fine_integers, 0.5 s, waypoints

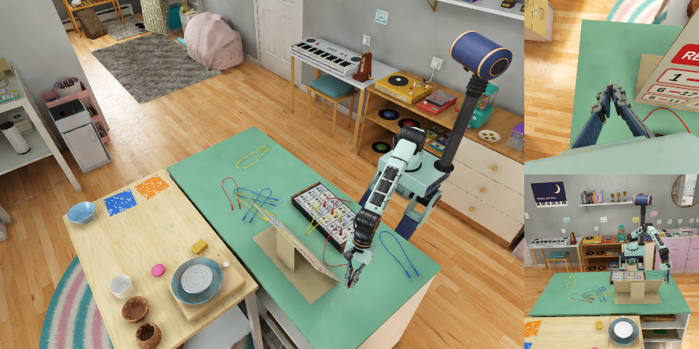R 695 262 147, 29 13 -95, 38 -93 -1, 7. Base. Camera 1300 633 1342, -40 -61 -68, -80 59 -6
69518,26232,14659,-29703,-5760,-4883,735,0,0,0

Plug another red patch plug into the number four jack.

66870,21340,19839,-31290,-1619,-987,0,-4,-11,0
